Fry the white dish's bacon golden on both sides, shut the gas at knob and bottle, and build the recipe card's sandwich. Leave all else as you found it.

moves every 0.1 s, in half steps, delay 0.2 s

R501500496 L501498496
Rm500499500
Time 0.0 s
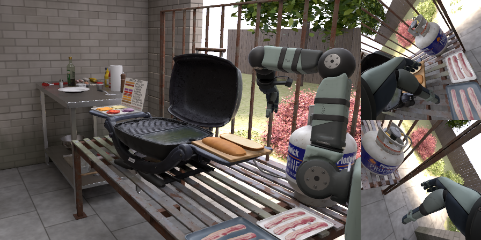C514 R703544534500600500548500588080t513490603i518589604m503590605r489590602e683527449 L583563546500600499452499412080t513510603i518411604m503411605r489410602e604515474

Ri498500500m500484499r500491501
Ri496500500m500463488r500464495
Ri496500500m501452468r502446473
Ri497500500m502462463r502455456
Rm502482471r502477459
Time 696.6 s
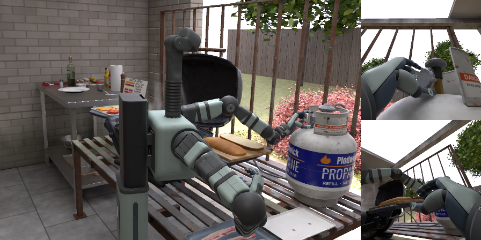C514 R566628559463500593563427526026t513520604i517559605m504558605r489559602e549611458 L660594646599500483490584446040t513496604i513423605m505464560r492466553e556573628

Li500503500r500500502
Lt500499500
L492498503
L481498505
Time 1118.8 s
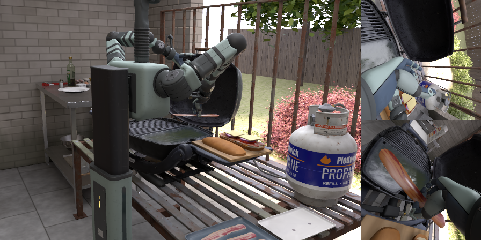C514 R527597671500600500478500598017t514518590i514559591m505537554r492535549e557504597 L519529702599500489493423436039t512496604i513426605m506463562r492466555e412504716

R554498471500536498500
R554498471500536500500
R554498471500538500500
R554498471500538500500
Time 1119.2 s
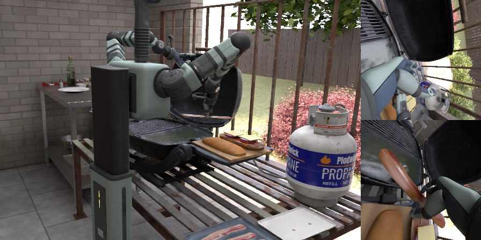C514 R540597665500600500509500600017t514518590i514559591m505537554r492535549e559503590 L519529702599500489493423436039t512496604i513426605m506463562r492466555e412504716

R554500473500536500500
R554500473500536498500
R554498471500536498500
R552498471500536500500
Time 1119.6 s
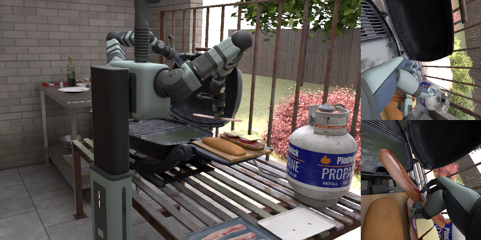C514 R551597660500600500533500594017t514518590i514559591m505537554r492535549e559502586 L519529702599500489493423436039t512496604i513426605m506463562r492466555e412504716

R554498471500538500500e502502489
R554498471500538498500e503502491
R554498473500536498500
R552500473500536500500
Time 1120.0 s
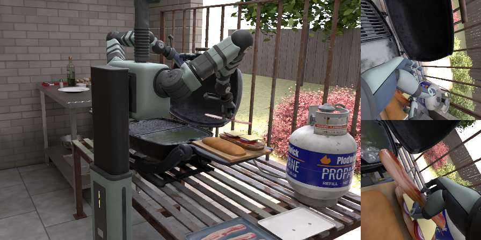C514 R564597653500600500561500579017t514518590i514559591m505537554r492535549e559502583 L519529702599500489493423436039t512496604i513426605m506463562r492466555e412504716

R548500474500534500500
R541498479500528498500
R530498485500520498500
R513498492500510500500
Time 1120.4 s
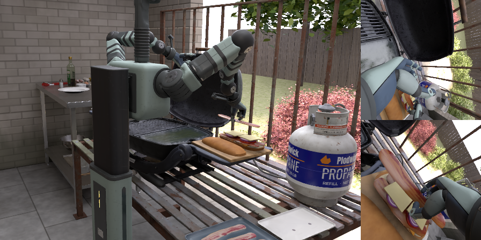C514 R575597648500600500578500562017t514518590i514559591m505537554r492535549e559501582 L519529702599500489493423436039t512496604i513426605m506463562r492466555e412504716

R501498496
hold
hold
hold
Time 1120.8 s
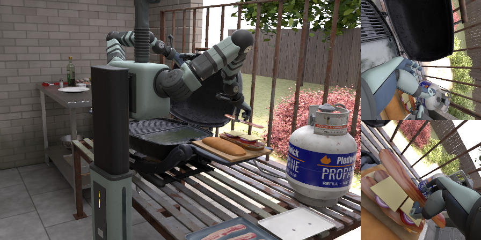C514 R577597647500600500581500558017t514518590i514559591m505537554r492535549e559501582 L519529702599500489493423436039t512496604i513426605m506463562r492466555e412504716

hold
Rt500504499i500497500m500501500r500501499
hold
R498500498
Rt500504499i500495499
hold
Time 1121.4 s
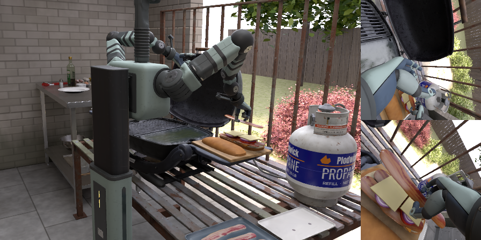C514 R577597647500600500581500558017t514519590i514559592m505538554r492536548e559501583 L519529702599500489493423436039t512496604i513426605m506463562r492466555e412504716

hold
R500520500
R502540500
R502544500
R500536498
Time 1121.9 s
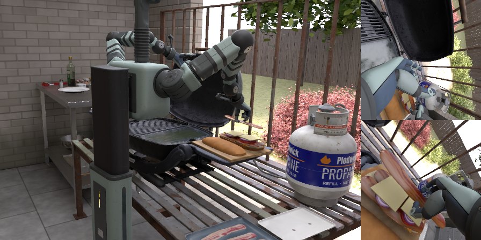C514 R577600647500600500581500558017t514519590i514559592m505538554r492536548e560504585 L519529702599500489493423436039t512496604i513426605m506463562r492466555e412504716

R498530498
R498528498
R498526498
R498524498
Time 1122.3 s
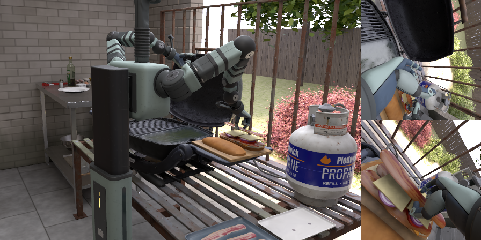C514 R577608647500600499581500558017t514519590i514559592m505538554r492536548e562508588 L519529702599500489493423436039t512496604i513426605m506463562r492466555e412504716

R500514498
hold
hold
hold
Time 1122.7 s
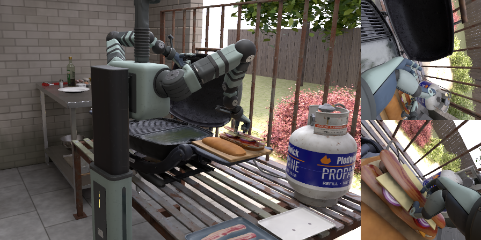C514 R577613647500600500581500558016t514519590i514559592m505538554r492536548e563511589 L519529702599500489493423436039t512496604i513426605m506463562r492466555e412504716

Rt500502499i500498499
Rt500499500i500499500
Ri500501500
hold
Rt500499500i500501500
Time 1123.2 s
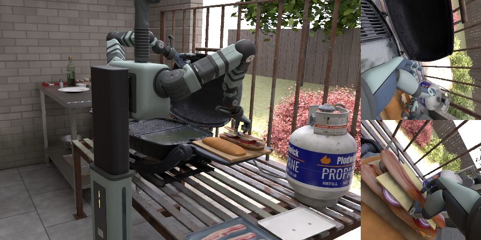C514 R577613647500600500581500558018t514518591i514559592m505538554r492536548e563511589 L519529702599500489493423436039t512496604i513426605m506463562r492466555e412504716

Rt500498500i500502500
Rt499494500i499505500
Rt498491500i499508500m500499504r500499504
Rt498494500i499506499m500499506
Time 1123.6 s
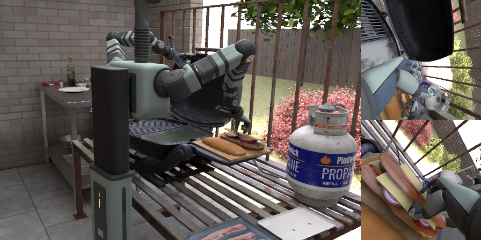C514 R577612647500600500581500558023t513514591i513563592m505538554r492536548e563511589 L519529702599500489493423436039t512496604i513426605m506463562r492466555e412504716

Rt500498500m500499506r500499505
Rm500500504r500499504
Rm500500503r500499504
hold
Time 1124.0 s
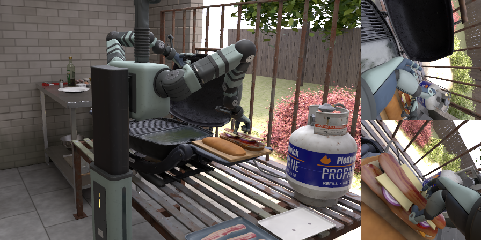C514 R577612647500600500581500558029t513511591i513567591m505537561r492534553e563511589 L519529702599500489493423436039t512496604i513426605m506463562r492466555e412504716

hold
R498478498
R493458497
R468456489500498500500
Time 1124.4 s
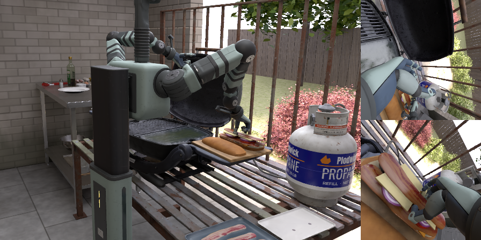C514 R577611647500600500581500559028t513511591i513567591m505537562r492534555e563509589 L519529702599500489493423436039t512496604i513426605m506463562r492466555e412504716

R442462481
R438472482502498500500e484476501
R449484486
R472494491
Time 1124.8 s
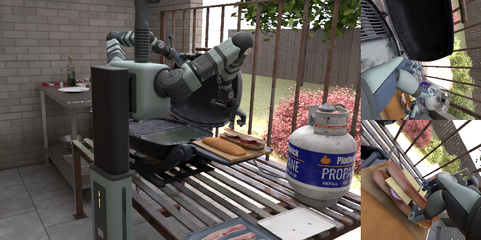C514 R568603644500600500580500560028t513511591i513567591m505537562r492534555e559502587 L519529702599500489493423436039t512496604i513426605m506463562r492466555e412504716

hold
hold
hold
R498500498 B499500500
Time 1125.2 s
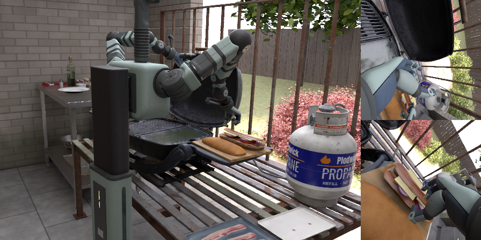C514 R564602643500600500580500560028t513511591i513567591m505537562r492534555e558501588 L519529702599500489493423436039t512496604i513426605m506463562r492466555e412504716

B491503498
B477508495
B464512492
B460513492
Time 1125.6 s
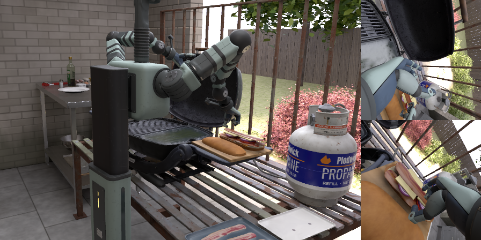C514 R560603640499600500581500559028t513511591i513567591m505537562r492534555e553501585 L516530700599501488493423437039t512496604i513426605m506463562r492466555e409504714

B466511493
B479507496
hold
hold
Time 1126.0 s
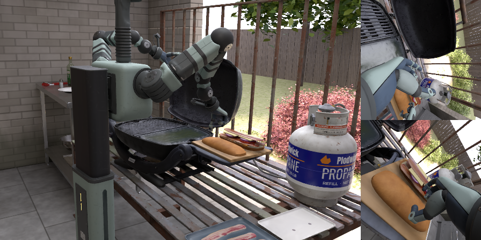C514 R544601632501600501582498557028t513511591i513567591m505537562r492534555e539501577 L500528691599499487491424436039t512496604i513426605m506463562r492466555e397504709

hold
hold
hold
hold
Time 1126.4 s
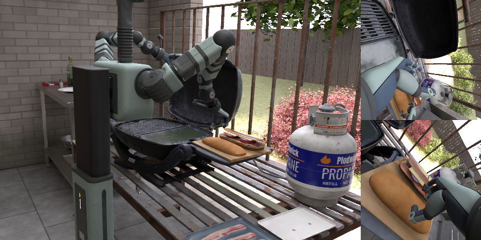C514 R549603633500600500582500557028t513511591i513567591m505537562r492534555e540501578 L505530694599500487492423437039t512496604i513426605m506463562r492466555e398504709

hold
hold
hold
hold
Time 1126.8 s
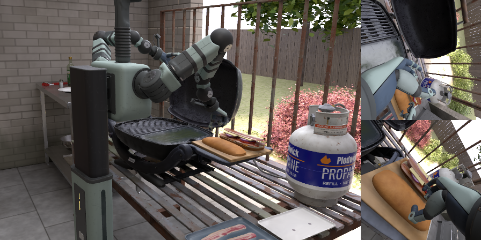C514 R547602633500600500582499558028t513511591i513567591m505537562r492534555e539501578 L503529693599500487491423437039t512496604i513426605m506463562r492466555e397504709

Rt500499501i500502501m500500501
Rt501492507i500512504m499503510r500500505
Rt501480510i501527504m498523530r499508525
Rt501469504i504535499m498555532r497540541
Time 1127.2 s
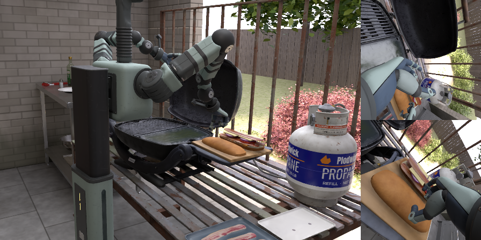C514 R547602633500600500582500558032t513509592i513570593m505537564r492534556e539501578 L504529693599500487491423437039t512496604i513426605m506463562r492466555e397504709

Rt499465492i505531495m499568519r497564532
Rm500552502r499566511
Ri502508496r500542495
Rm500511495r501518493
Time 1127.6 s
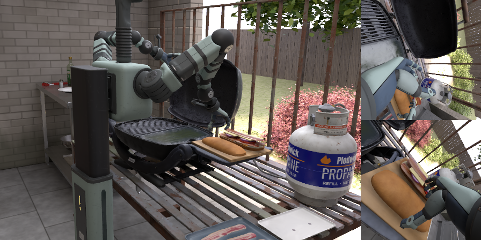C514 R548602633500600500582500558080t513477596i517608591m503599596r489588597e539501578 L504529693599500487491423437039t512496604i513426605m506463562r492466555e397504709

Rr500510494
R503502495t500505504i500495504m500499503r500499502
R515512491500502500500t500509507i500491507m500492506
R521520490500504500500t500511509i500489509m500489509r500492507
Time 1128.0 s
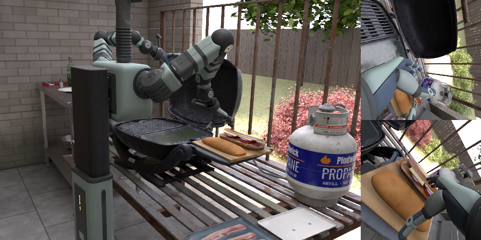C514 R548603633500600500582500557080t513471591i518608591m503608593r490607590e540502577 L503529693599500487491423437039t512496604i513426605m506463562r492466555e397504709

R519524491t500509506i500496502m500498500r500496503
R511526494t500496496i500499500m500500501r500499500
R505530495t500496497i500498501m500498501r500498501
R502532498t500498498m500496503r500497502
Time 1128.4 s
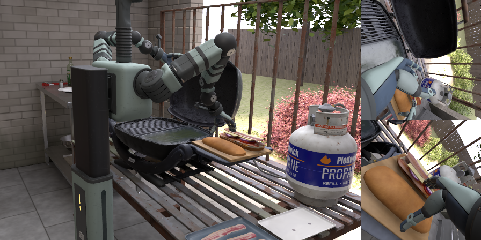C514 R552608631500600500583500556080t513479597i518601596m503603597r490602595e543506577 L504529693599500487491423437039t512496604i513426605m506463562r492466555e397504709

R498530498t500501501
R498522498t500504502
Rt500509505i500496502m500497501
Rt501524509i500487505m500492502
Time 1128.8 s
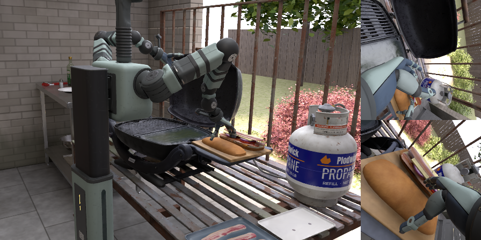C514 R552614631500600500583500556080t513477596i517599598m503599600r490599597e545510579 L504529693599500487491423437039t512496604i513426605m506463562r492466555e397504709

Rt500501501i500500501m500501500
Rt500506502i500496501m500498500
Rt500489496i500507497m500505499
R500500498
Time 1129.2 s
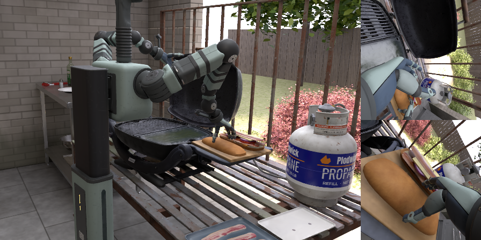C514 R552614631500600500583500556080t513487601i517594601m503596601r490599597e545511579 L504529693599500487491423437039t512496604i513426605m506463562r492466555e397504709

Rt500493497
Rm500501500
hold
R498500498
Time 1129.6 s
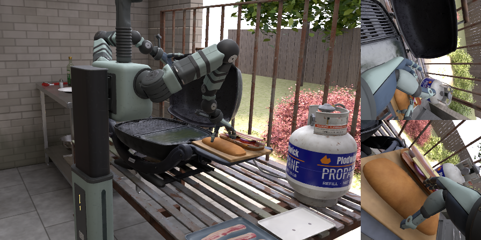C514 R552614631500600500583500556080t513481598i517598599m503599600r490599597e545511579 L504529693599500487491423437039t512496604i513426605m506463562r492466555e397504709

R498506498500502500500
R498510498
R498510498
R498510498
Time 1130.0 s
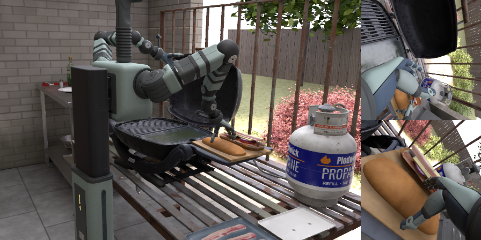C514 R552616631500600500583500555080t513481598i517598599m503599600r490599597e545512580 L504529693599500487491423437039t512496604i513426605m506463562r492466555e397504709

R498510498
R498510498
R497510496498500498500
R495508497
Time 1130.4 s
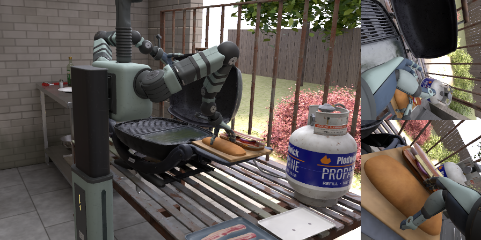C514 R552618631500600500583500555080t513481598i517598599m503599600r490599597e546513581 L504529693599500487491423437039t512496604i513426605m506463562r492466555e397504709

R493504495500500500500
R491502493
R490502491
R490502491
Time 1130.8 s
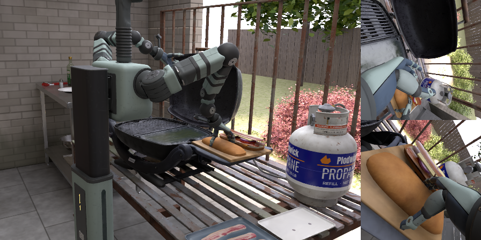C514 R550620630500600500583500555080t513481598i517598599m503599600r490599597e546514583 L504529693599500487491423437039t512496604i513426605m506463562r492466555e397504709

R493504495
R495506497m500499500
R500506500
R502506500
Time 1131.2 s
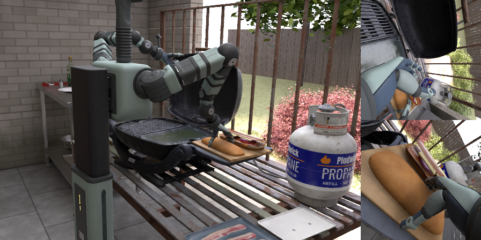C514 R549621630500600500583500555080t513481598i517599598m503599600r490599597e546515583 L504529693599500487491423437039t512496604i513426605m506463562r492466555e397504709

R504506501
R504506501
hold
hold
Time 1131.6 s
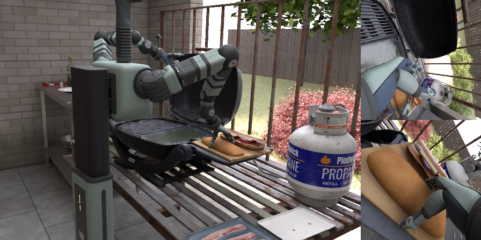C514 R550622630500600499583500555080t513481598i517599599m503599600r490599597e546516584 L504529693599500487491423437039t512496604i513426605m506463562r492466555e397504709

hold
Rt500502502i500497502m500497502r500498502
Rt500504503i500495503m500495503r500496503
Ri500495503r500495503
Rt500503501i500494503m500495503r500494503
Rt500505502i501500500m500501499r500494503
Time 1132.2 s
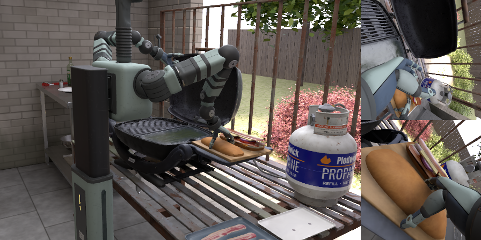C514 R550622630500600500583500555080t513483601i517595601m503595602r490596599e546516584 L504529693599500487491423437039t512496604i513426605m506463562r492466555e397504709

Rt500507503i500501499m500502499
Rt500505502r500496501
Rt500504502r500495500
Rt500501500r500501500
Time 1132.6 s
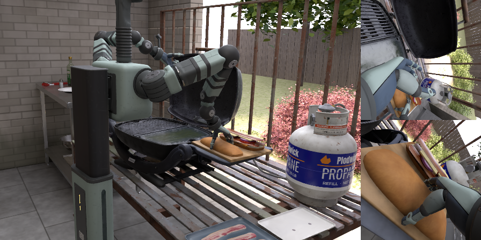C514 R550622630500600500583500555080t513489603i518595601m503596602r490590602e546516584 L504529693599500487491423437039t512496604i513426605m506463562r492466555e397504709

Rt500505501i500498501m500498500r500501500
Rt500509503i500496502m500497501
Rt500511503i500495502m500496501r500499500
hold
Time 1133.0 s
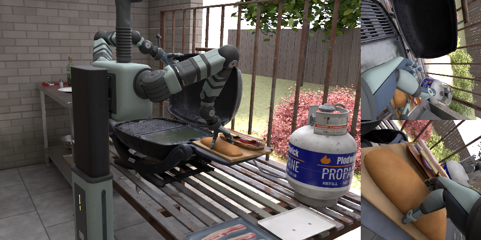C514 R550622630500600499583500555080t513491604i517594601m503595602r490591601e546516584 L504529693599500487491423437039t512496604i513426605m506463562r492466555e397504709

Rt500509502i500495502
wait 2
R498494498m500498501
R498488498
R498484498t500509502i500493503m500495502
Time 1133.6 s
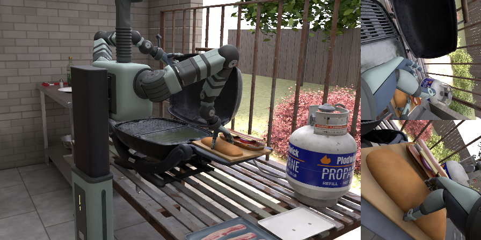C514 R550622630500600499583500555080t513494605i517592602m503593603r490591601e546516584 L504529693599500487491423437039t512496604i513426605m506463562r492466555e397504709

R497484496
R497484496t500509502i500493503r500500501
R498486498m500496501r500496501
R498492498502500500500t500510502r500497501
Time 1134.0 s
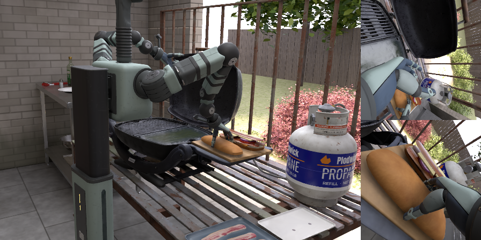C514 R550618630500600499583500555080t513495605i518590604m503591604r490590602e545513582 L504529693599500487491423437039t512496604i513426605m506463562r492466555e397504709

R498496498i500494502r500498501
Rr500499500
hold
R498496498
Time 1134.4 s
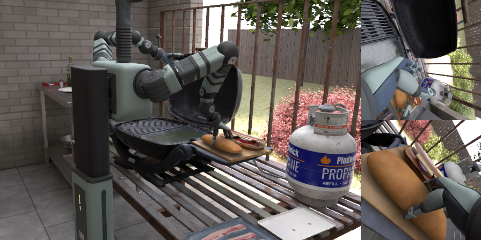C514 R550618630500600500583500555080t513496605i518590604m503590604r490589603e545513582 L504529693599500487491423437039t512496604i513426605m506463562r492466555e397504709

R498480498t500510501i500494502m500496501r500499500
R500464498e493478481
R498456498r500498501e490474477
R500454500
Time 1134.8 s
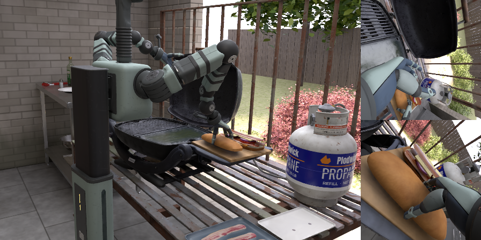C514 R550614630500600500583500555079t513498605i518589604m503589605r490588602e544510580 L504529693599500487491423437039t512496604i513426605m506463562r492466555e397504709

R509456505
R520462513
R534476521500498500500
R543490527
